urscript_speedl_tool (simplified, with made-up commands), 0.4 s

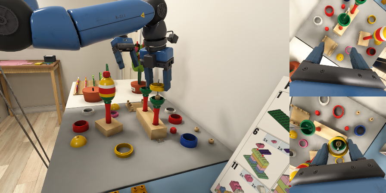R 52 146 527, 15 97 21, 82 0 -57, 57. L -67 118 738, 33 88 -33, -70 0 -71, 75. Base. Camera 339, 1 34 94, 100 -4 0

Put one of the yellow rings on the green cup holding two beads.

right: speedl(in_tool([-0.017, 0.002, 0.051, 0.00, 0.00, 0.00]), a=5)
right: rq_move(128)
left: speedl(in_tool([0.000, 0.000, 0.000, 0.00, 0.00, 0.00]), a=5)
left: rq_move(51)
set_base([0.000, 0.000, 0.000])
